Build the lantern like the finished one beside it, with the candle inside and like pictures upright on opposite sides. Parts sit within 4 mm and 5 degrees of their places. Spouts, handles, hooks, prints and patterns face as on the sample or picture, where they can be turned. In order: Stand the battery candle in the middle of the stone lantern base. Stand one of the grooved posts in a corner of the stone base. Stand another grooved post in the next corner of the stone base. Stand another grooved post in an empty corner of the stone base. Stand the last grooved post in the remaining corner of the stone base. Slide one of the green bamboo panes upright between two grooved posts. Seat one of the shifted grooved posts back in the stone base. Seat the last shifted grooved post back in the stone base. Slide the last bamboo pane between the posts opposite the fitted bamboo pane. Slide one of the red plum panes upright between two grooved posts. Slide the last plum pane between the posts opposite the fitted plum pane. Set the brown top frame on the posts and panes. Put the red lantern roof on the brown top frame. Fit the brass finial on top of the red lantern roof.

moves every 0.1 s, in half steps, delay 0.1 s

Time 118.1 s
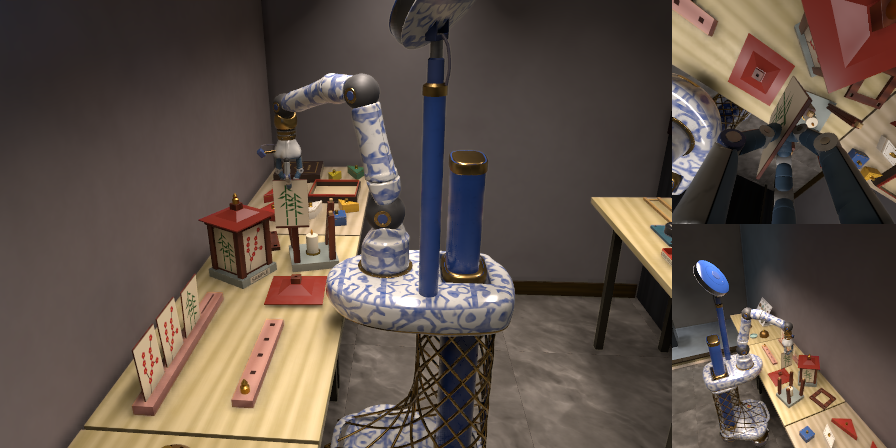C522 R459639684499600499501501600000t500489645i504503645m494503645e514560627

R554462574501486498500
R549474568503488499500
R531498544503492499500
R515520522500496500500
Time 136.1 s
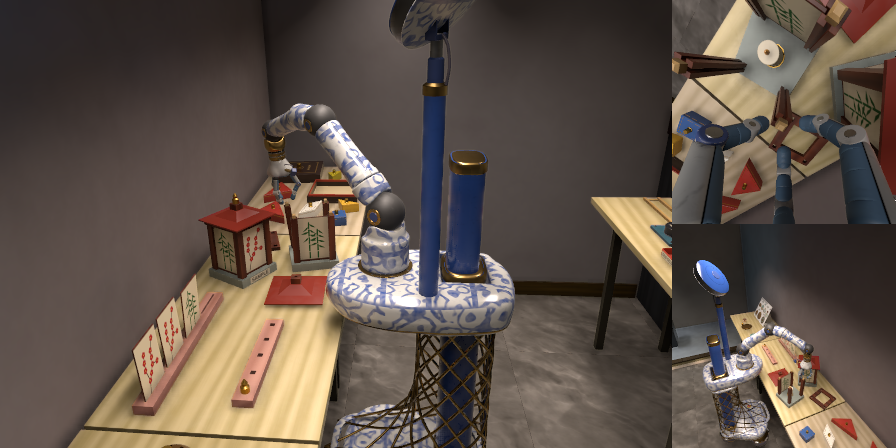C522 R448671730510599502402510485040t500472646i524514647m476514646e484586663

R509582501
R507582500
R507576500
R506558502
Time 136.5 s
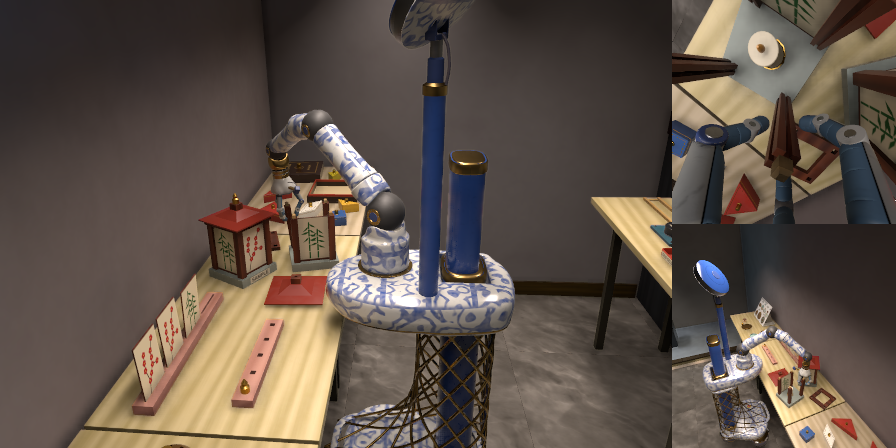C522 R450688731510599502402510485040t500472646i524514647m476514646e482591666

R503540502
R503522499
hold
R500498500
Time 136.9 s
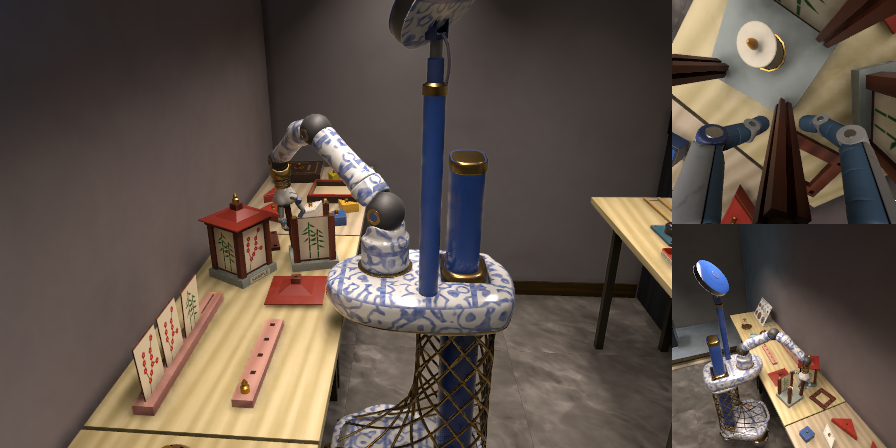C522 R450696731510599502402510485040t500472646i524514647m476514646e481594668

Rt500502500i497498500m502499500
Rt500507500i493496500m507496500
Rt500511501i490494500m510495500
Rt500501500i498498499m502499499
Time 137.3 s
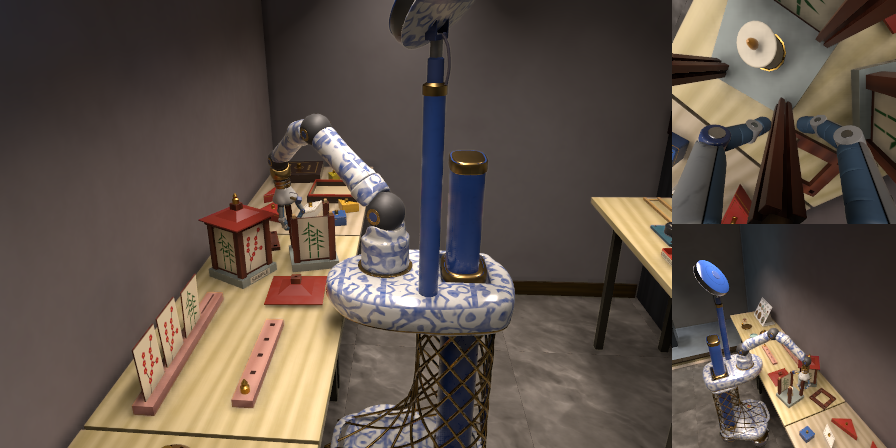C522 R450696731510599502402510485031t500477646i520512647m479512647e481594668

Rt500503498i494497497m505497497
Rt500506496i490494494m509495495
Rt500509496i488493494m511494495
Rt500506498i491495496m508496497
Rt500504498i493497497m506497497
hold
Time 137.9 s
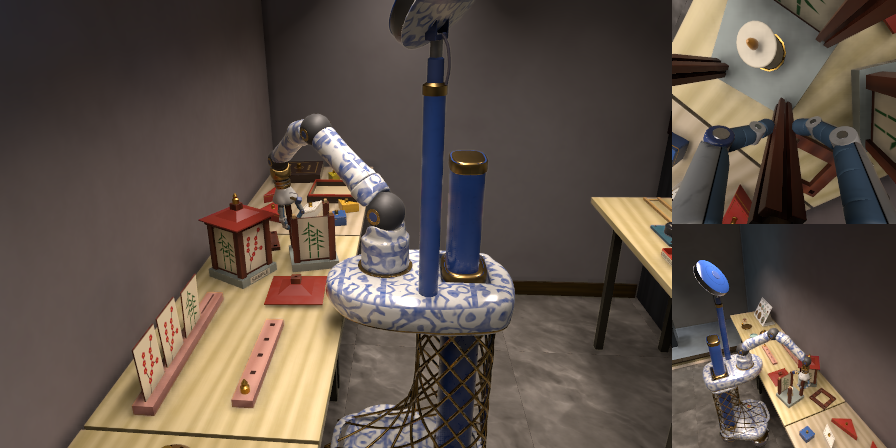C522 R450696731510599502402510485025t500479645i517510646m483510645e481594668

hold
R502502501499500502500
R503504499
R504504501499500504500
R507504500499500504500t500505498i492496496m508496497
R507506500498500506500t500506498i491495496m509496497
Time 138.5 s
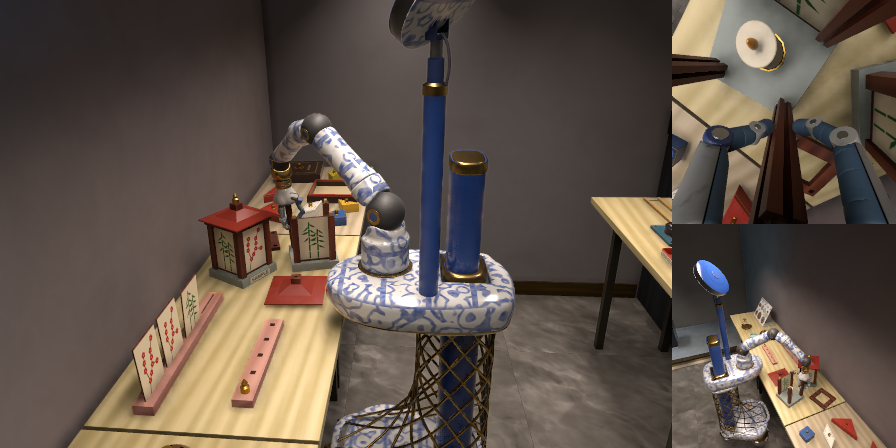C522 R451696731508600502401508485024t500479645i517510646m483509645e482594669

R507506500500500507500t500507498i490494495m510495496
R507508500500500507500
R507510500498500506500
R506514499499500504500
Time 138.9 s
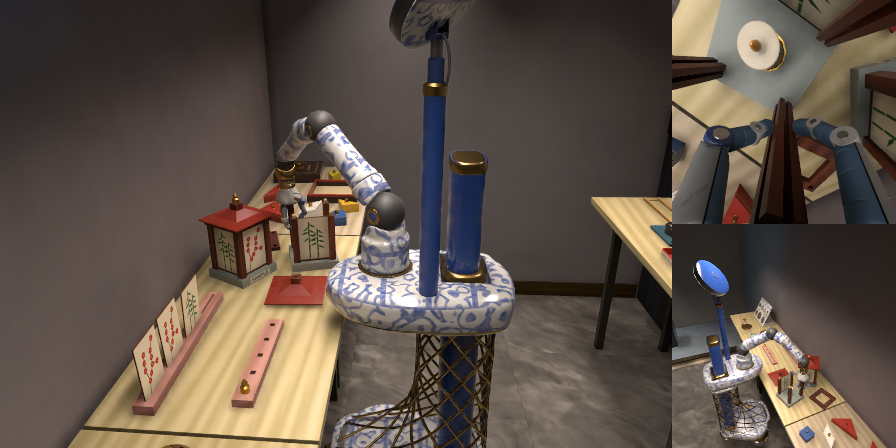C522 R452696731503600502401503485024t500480645i517509645m483509645e485592669

R503518499
R501518498
R500516500
R500506500
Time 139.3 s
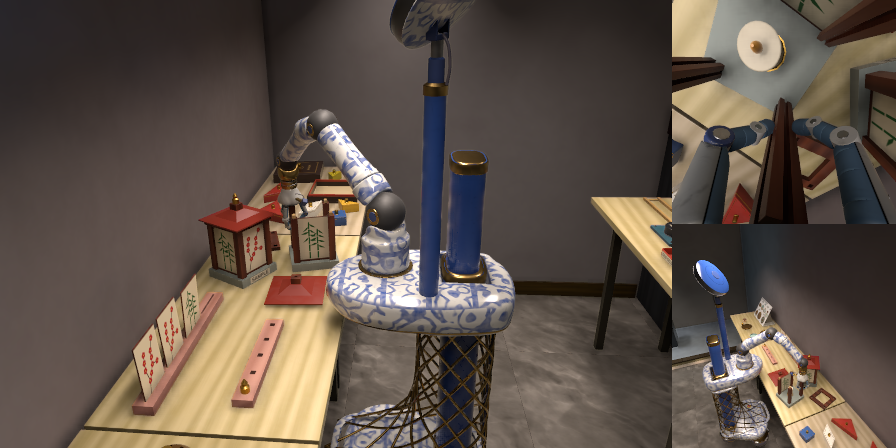C522 R452697731501600502401501485023t500480645i517509645m483509645e486591669

R501498498
R501498498
Rt500505498i491496497m508496497
R500498500t500504498i493497497m506497497
Rm507497497
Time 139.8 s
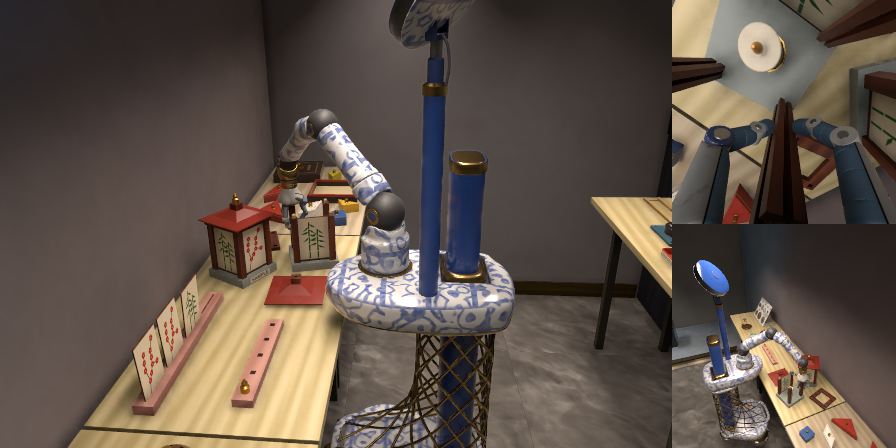C522 R453696731501600502401501485024t500480646i517510645m483509645e486591669

Rt500503499i495497498m505497498
Rt500501499i498499499m502499499
Rt500499500i501500500m499500500
Ri501501500m499501500
Rt500499500i501501500m498501500
Rt500498500i502501500m498501500
Rt500498500
Rt500498500i502501500m498501500
Rt500498500i502502500m498502500
Rt500498501i502502501m498502501
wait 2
